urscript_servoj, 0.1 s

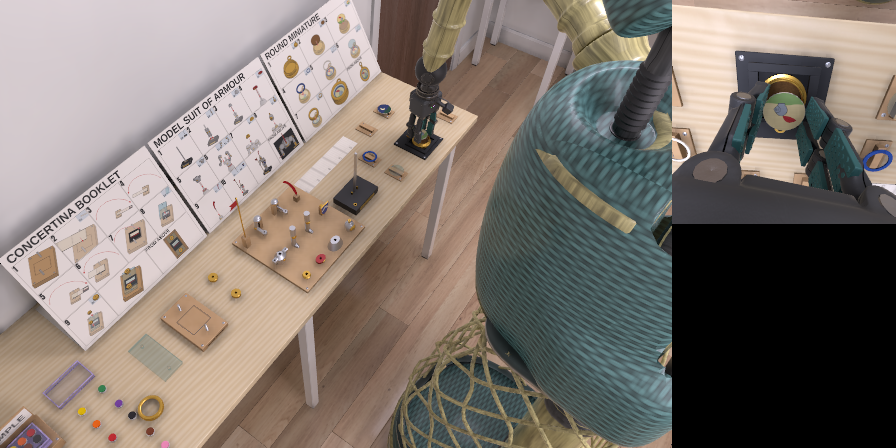R joints 114 20 -2 106 -44 -8 30, 635 -387 53, 1 0 -100, 10 100 0, 42. Torso joints 845. Camera -71 739 1324, 41 -44 -80, -73 -68 0
servoj([1.9831, 0.3530, -0.0390, 1.8466, -0.7670, -0.1394, 0.5195])
rq_move(160)
set_torso([0.845])

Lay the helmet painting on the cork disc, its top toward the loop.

servoj([1.9673, 0.3497, -0.0460, 1.8447, -0.7663, -0.1246, 0.5275])
rq_move(167)
